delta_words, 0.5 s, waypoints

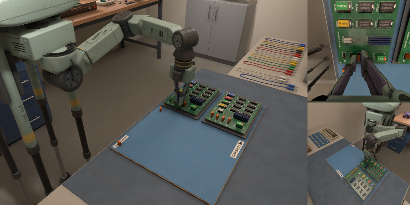R 110 529 803, 0 100 0, 82 0 -57, 10. Base. Camera 585, 0 56 83, 100 -1 0

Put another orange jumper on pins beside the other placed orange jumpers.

R left 4 up 23 near 1 ccw 1 open 8 B500500500
